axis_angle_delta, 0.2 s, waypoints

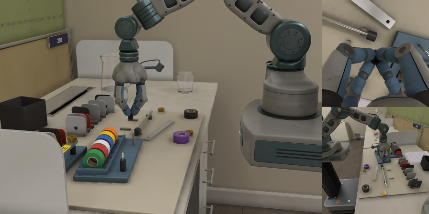R 532 -117 108, 0 -1 -100, 36 93 -1, 10, tips 0 -13 157, 14 0 157, 0 15 156, -15 0 156. Base. Camera 138 1038 480, 24 -93 -29, -97 -24 -1

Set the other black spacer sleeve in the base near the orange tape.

position: -1.9 4.8 0.4; rotation: 0.68 0.73 0.08 0.4; gripper: 0.0; thumb: 0.0 0.9 -0.4; index: -1.6 0.0 -0.9; middle: 0.0 -1.5 -0.8; ring: 1.4 0.0 -0.8
